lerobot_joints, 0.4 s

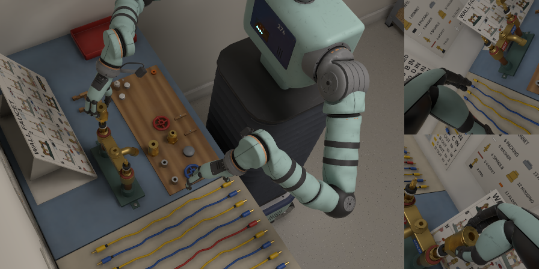R joints 62 34 -43 92 74 -93 65, 563 -68 251, 0 3 -100, 94 35 1, 25, tips 13 21 104, 20 58 105, 5 57 105. L joints 22 49 -4 131 89 -114 60, 410 254 245, 0 0 -100, -94 34 0, 81, tips 13 10 103, 18 -89 104, 3 -90 105. Torso joints 343. Base. Camera 813 695 1458, -32 -40 -86, -86 50 9
{"right_j1.pos": 62.4, "right_j2.pos": 34.2, "right_j3.pos": -43.1, "right_j4.pos": 91.8, "right_j5.pos": 74.4, "right_j6.pos": -93.1, "right_j7.pos": 64.5, "right_grip.pos": 31, "right_thumb_x.pos": 13.4, "right_thumb_y.pos": 20.6, "right_thumb_z.pos": 104.4, "right_index_x.pos": 20.2, "right_index_y.pos": 58.3, "right_index_z.pos": 105.1, "right_middle_x.pos": 4.8, "right_middle_y.pos": 57.3, "right_middle_z.pos": 104.8, "left_j1.pos": 21.7, "left_j2.pos": 48.9, "left_j3.pos": -4.5, "left_j4.pos": 130.6, "left_j5.pos": 89.2, "left_j6.pos": -113.8, "left_j7.pos": 60.1, "left_grip.pos": 100, "left_thumb_x.pos": 12.7, "left_thumb_y.pos": 10.3, "left_thumb_z.pos": 103.3, "left_index_x.pos": 17.8, "left_index_y.pos": -89.0, "left_index_z.pos": 104.3, "left_middle_x.pos": 3.4, "left_middle_y.pos": -89.5, "left_middle_z.pos": 105.3, "t1.pos": 342.7, "forward.pos": 0.0, "left.pos": 0.0, "turn_left.pos": 0.0}

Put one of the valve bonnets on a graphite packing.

{"right_j1.pos": 59.7, "right_j2.pos": 33.3, "right_j3.pos": -43.9, "right_j4.pos": 90.9, "right_j5.pos": 70.8, "right_j6.pos": -89.5, "right_j7.pos": 62.7, "right_grip.pos": 12, "right_thumb_x.pos": 14.9, "right_thumb_y.pos": 34.9, "right_thumb_z.pos": 101.1, "right_index_x.pos": 18.9, "right_index_y.pos": 50.7, "right_index_z.pos": 103.4, "right_middle_x.pos": 5.4, "right_middle_y.pos": 50.1, "right_middle_z.pos": 102.2, "left_j1.pos": 21.7, "left_j2.pos": 48.9, "left_j3.pos": -4.5, "left_j4.pos": 130.6, "left_j5.pos": 89.2, "left_j6.pos": -113.8, "left_j7.pos": 60.1, "left_grip.pos": 100, "left_thumb_x.pos": 12.7, "left_thumb_y.pos": 10.3, "left_thumb_z.pos": 103.3, "left_index_x.pos": 17.8, "left_index_y.pos": -89.0, "left_index_z.pos": 104.3, "left_middle_x.pos": 3.4, "left_middle_y.pos": -89.5, "left_middle_z.pos": 105.3, "t1.pos": 342.7, "forward.pos": -0.1, "left.pos": 0.0, "turn_left.pos": 0.0}
